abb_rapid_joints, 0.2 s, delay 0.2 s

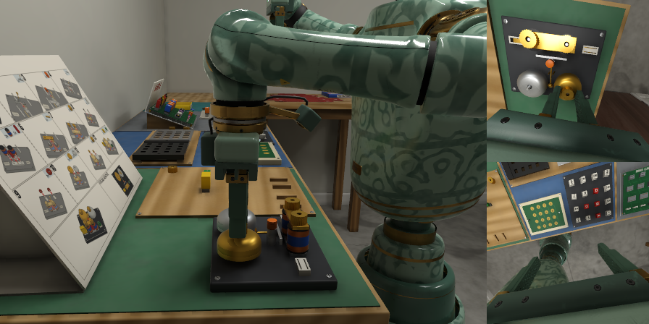R joints 131 58 -79 122 -110 144 -164, 332 -245 302, 0 0 -100, 0 -100 0, 110. L joints 74 72 -62 99 -136 117 159, 465 437 59, 0 0 -100, 11 99 0, 29. Torso joints 294. Base. Camera 488 893 266, -6 -96 -27, -100 6 1
T_ROB_R: MoveAbsJ [131.1,57.7,-78.6,122.5,-110.1,144.4,-163.6], vmax, fine, tool0;
T_ROB_R: g_MoveTo 110.0;
T_ROB_L: MoveAbsJ [74.0,72.0,-62.0,98.9,-136.2,117.0,159.3], vmax, fine, tool0;
T_ROB_L: g_MoveTo 28.8;
Set_torso [293.8];
Set_base [0.0,0.0,0.0];

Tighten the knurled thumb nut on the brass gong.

T_ROB_L: MoveAbsJ [74.0,72.0,-62.1,99.1,-136.1,117.0,159.8], vmax, fine, tool0;
T_ROB_L: g_MoveTo 15.8;
Set_base [0.2,0.0,0.0];
